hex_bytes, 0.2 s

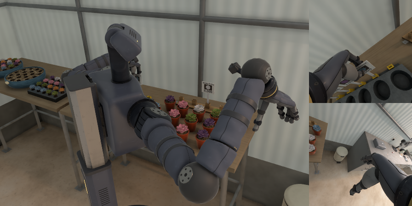R 329 486 709, 0 100 0, 90 0 45, 96, tips 15 -12 123, 21 106 124, 4 106 125, -13 107 122, -28 104 102. L -153 714 1607, 4 100 3, -55 5 -83, 3, tips 15 -37 124, 24 -55 125, 7 -55 126, -10 -42 56, -22 -42 51. Base. Camera 875, -3 49 87, 100 6 0

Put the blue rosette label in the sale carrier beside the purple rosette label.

800800800800800800000800800800800800800800800800800800800800800800800800800800800800DA47FF8467FF7FE7BB7FF7FE7AD7FF8037FB8297FB80D834800800800
